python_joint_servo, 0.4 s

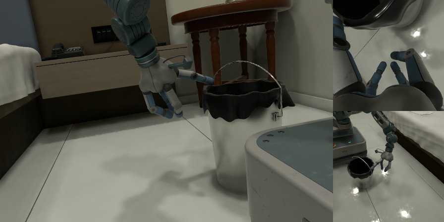R joints 84 -33 64 75 35 37 -79, 241 -621 210, -37 -28 -89, 92 3 -39, 126, tips 0 -125 137, 21 0 158, 0 21 158, -21 0 158. Torso joints 26. Camera 399 126 384, -17 -96 -23, -97 20 -12
arm.servo_j([1.459, -0.577, 1.112, 1.304, 0.619, 0.642, -1.374])
arm.gripper.move(0.126)
arm.move_thumb(0.000, -0.125, 0.137)
arm.move_index(0.021, 0.000, 0.158)
arm.move_middle(0.000, 0.021, 0.158)
arm.move_ring(-0.021, 0.000, 0.158)
torso.move(0.026)

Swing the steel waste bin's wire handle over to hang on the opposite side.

arm.servo_j([1.489, -0.533, 1.012, 1.333, 0.634, 0.669, -1.483])
arm.gripper.move(0.124)
arm.move_thumb(0.000, -0.126, 0.135)
arm.move_index(0.020, 0.000, 0.158)
arm.move_middle(0.000, 0.020, 0.158)
arm.move_ring(-0.020, 0.000, 0.158)
